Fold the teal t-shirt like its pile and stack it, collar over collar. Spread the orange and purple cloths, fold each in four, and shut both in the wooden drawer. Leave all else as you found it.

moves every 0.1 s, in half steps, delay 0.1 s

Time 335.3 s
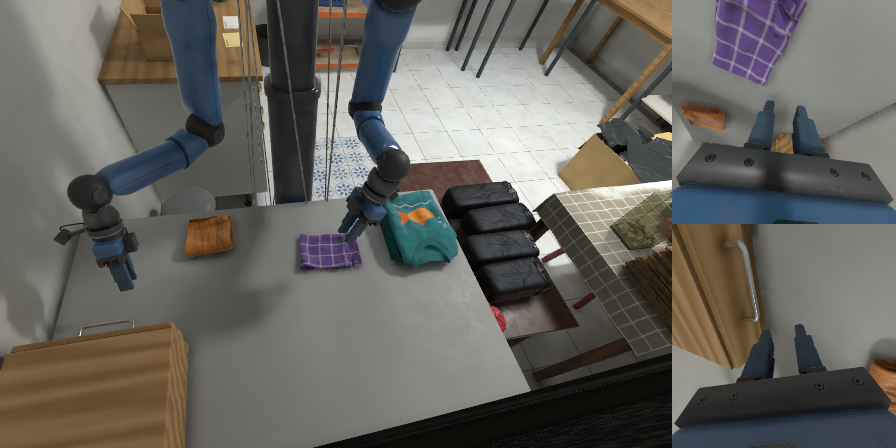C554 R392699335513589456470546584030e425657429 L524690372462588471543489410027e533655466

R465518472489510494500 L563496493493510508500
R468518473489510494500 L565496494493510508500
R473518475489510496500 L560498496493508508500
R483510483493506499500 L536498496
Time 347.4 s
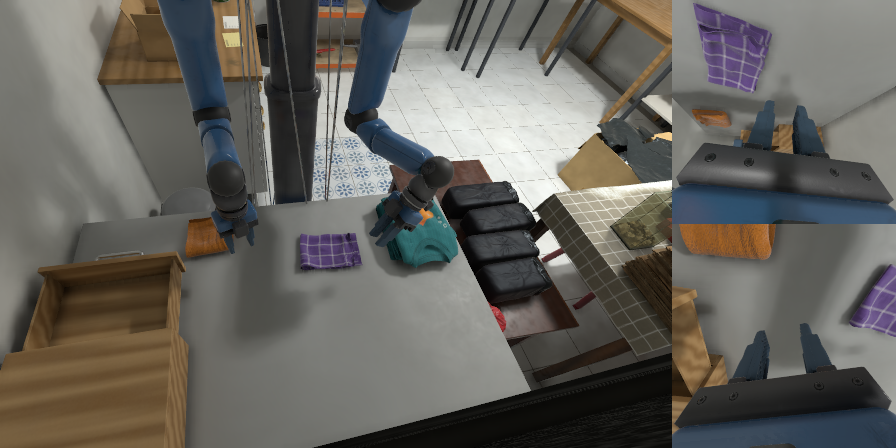C554 R456698366502600492586502551042e427657443 L542689370452582469535485408027e531656456

R583532526507524497500
R582536528505524497503
R580536529505522496500
R579540532506522495500
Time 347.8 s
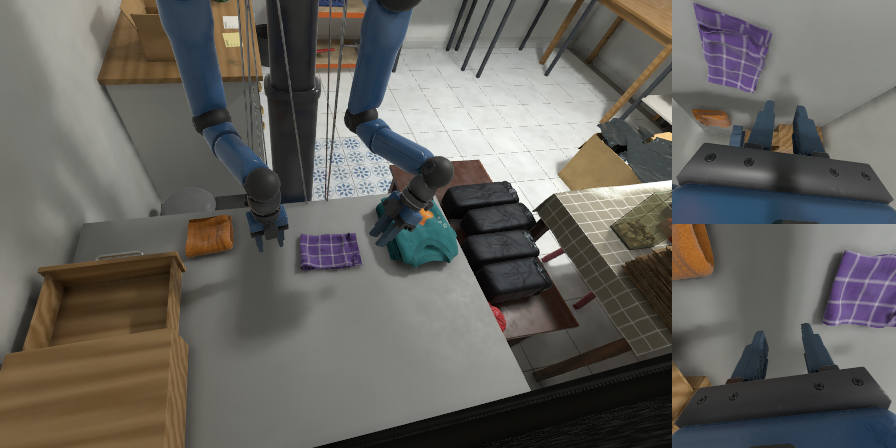C554 R474705372502600496594500534045e428657439 L542689370452582469535485408027e531656456

R580542533506524495500
R579544536506524495500
R572542537506522495500
R546526523503514496500
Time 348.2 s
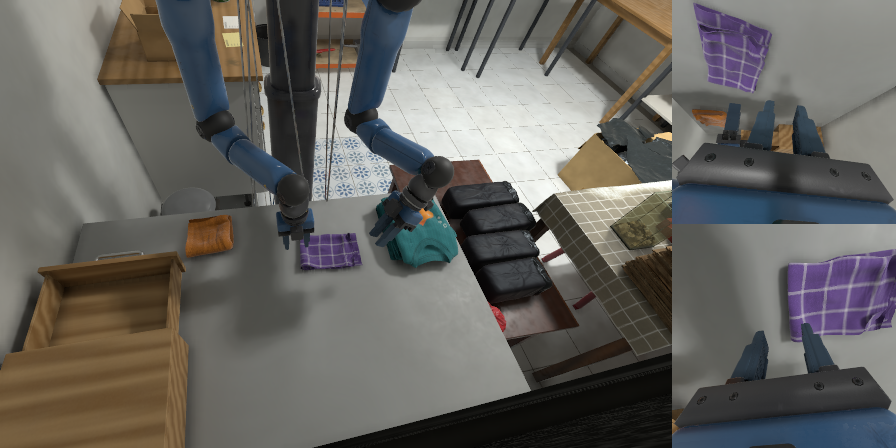C554 R492714380504600500599496517045e431657435 L542689370452582469535485408027e531656456

R517508508
R502500499502500499500
hold
hold
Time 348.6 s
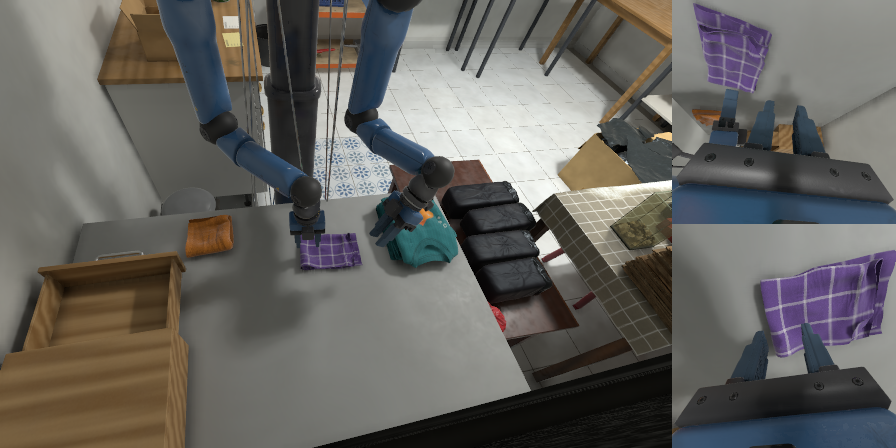C554 R497718383505600501599495511045e433657433 L542689370452582469535485408027e531656456

R499512498
R499524498499502498500
R497526499
R496526497
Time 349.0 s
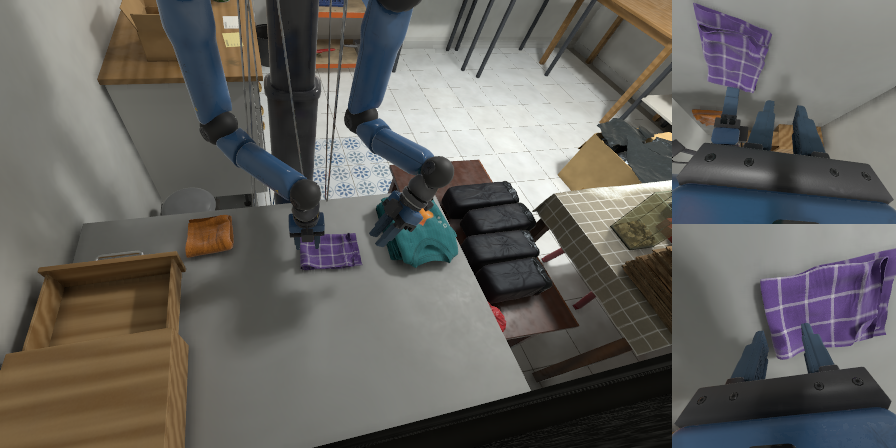C554 R497720382505600501599495510045e433657433 L542689370452582469535485408027e531656456

R496524497
R497524499498502501500
R500524500
R500522500
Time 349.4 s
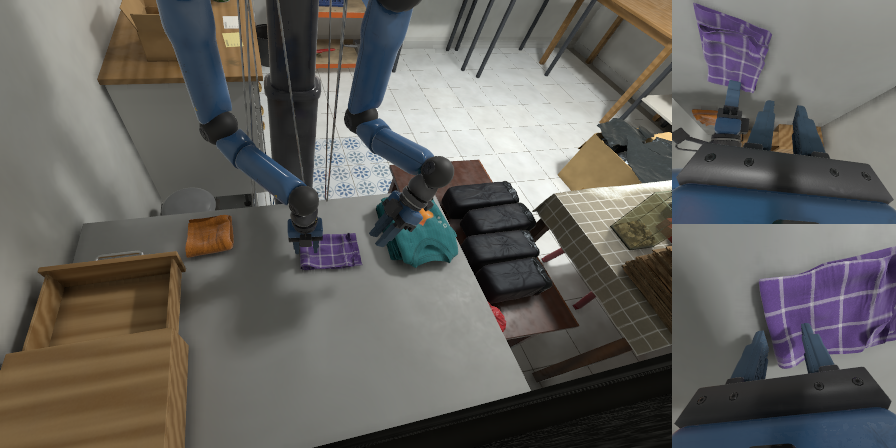C554 R497726382505600500599495509045e433657433 L542689370452582469535485408027e531656456

R500520500
R500520500
hold
hold
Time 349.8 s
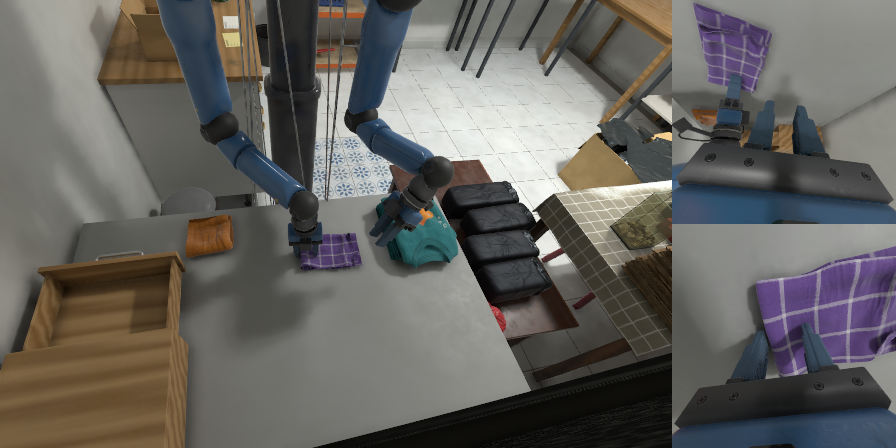C554 R497731382505600500599495509045e434657433 L542689370452582469535485408027e531656456

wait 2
R499504503500500500496
hold
R501504502
R503504501502500499496
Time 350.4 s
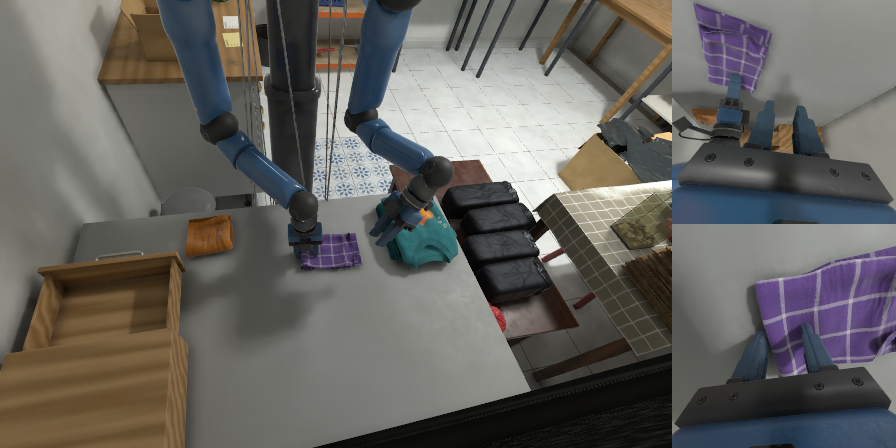C554 R497731382506600500599494509041e434657433 L542689370452582469535485408027e531656456

R504502500501500497500
R504502500500500496496
R505502502500500496500
R505502502501500497496
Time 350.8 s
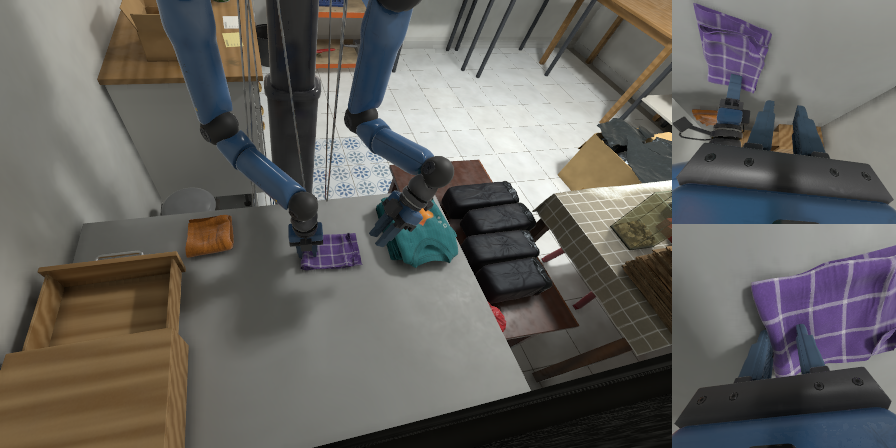C554 R498731382508600500599492509033e434657433 L542689370452582469535485408027e531656456

R508504503500500496500
R507502501500500496496
R509502500502500495500
R509502500502500495496
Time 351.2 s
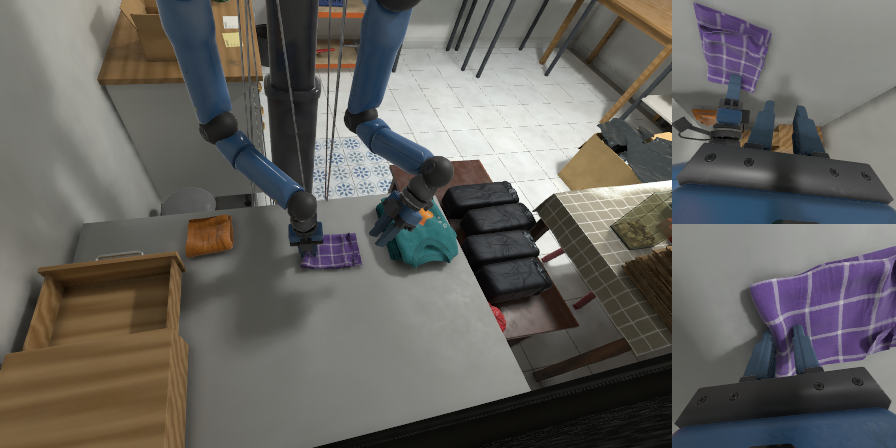C554 R499731382510599501599490509026e433657433 L542689370452582469535485408027e531656456

R509502500499500494500
R507502501499500494496
R509502500501500493500
R510502502501500493496
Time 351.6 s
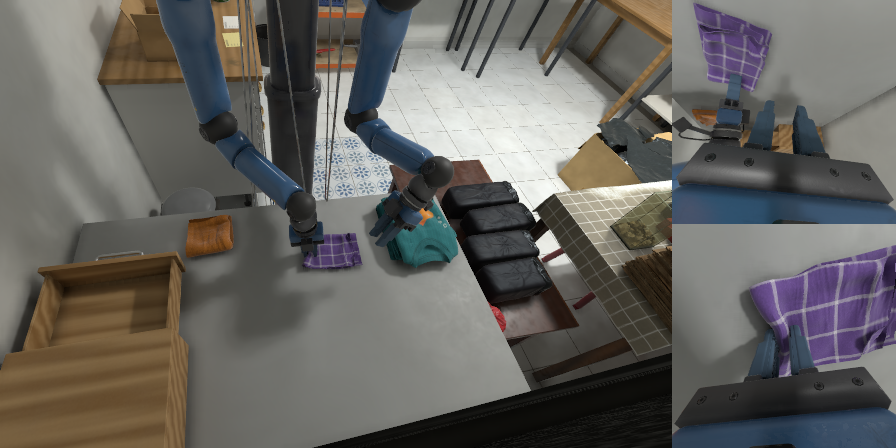C554 R500730382514599501599486509019e433657433 L542689370452582469535485408027e531656456

R509502500
R507502501501500497496
hold
R502502499500500500497
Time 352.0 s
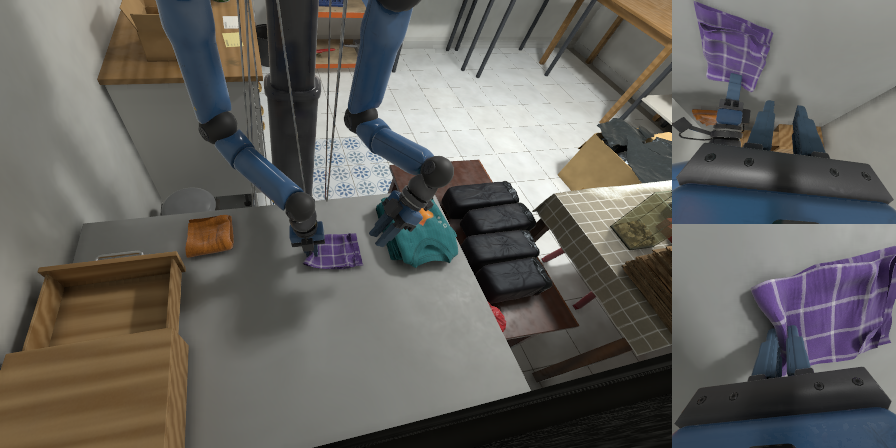C554 R502730382517598502598483509013e433657433 L542689370452582469535485408027e531656456

R500502500
R498502501500500500497
hold
R498502501500500500497
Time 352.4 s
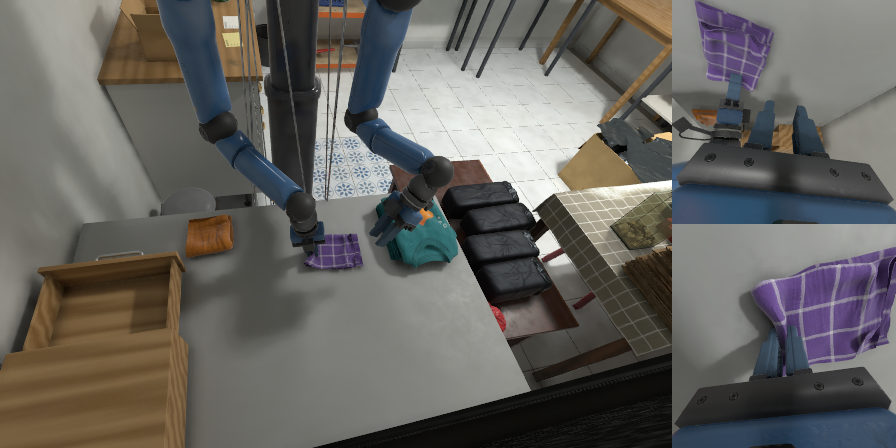C554 R502730382518598502598482509011e433657433 L542689370452582469535485408027e531656456

R501492502499500503500
R505476502498500505500
R510460502499500507497
R511454499499500507500
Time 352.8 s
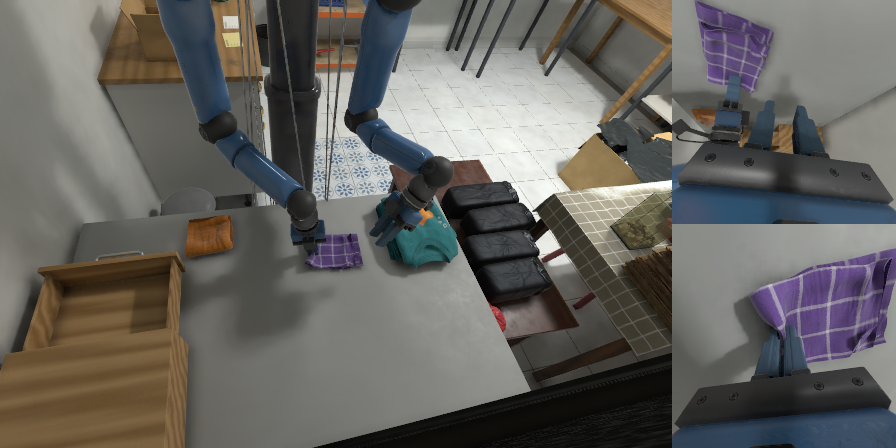C554 R502728383516599501598484509007e433657434 L542689370452582469535485408027e531657456

R509452500498500505500
R504450500498500505500
R502446499496500506497
R501442497494498507500
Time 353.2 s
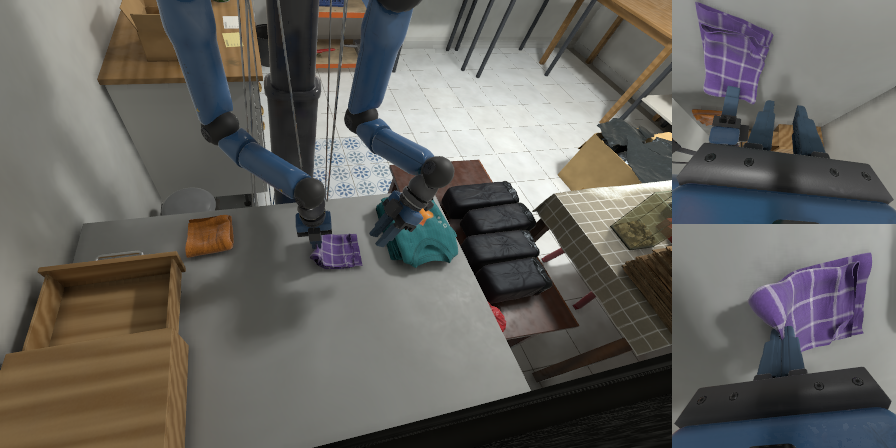C554 R504717383512599499599488509005e434657433 L542689370452582469535485408027e531657456

R502440495494498505500
R500438491494498505506
R499438489492498506500
R499442489492496506500
